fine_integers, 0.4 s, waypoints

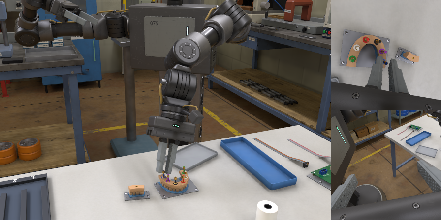R 378 -227 340, -8 90 -42, 99 13 10, 110. L 794 177 50, 47 -5 -88, 52 -79 32, 12. Camera 1464 377 480, -89 -26 -37, -28 96 0
37843,-22657,33959,-13657,-16678,-9894,11000,79383,17713,5018,27198,9092,6517,1224

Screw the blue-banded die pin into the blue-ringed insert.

37844,-22638,33963,-13654,-16679,-9892,11000,79361,17708,5411,19853,18783,4416,1224
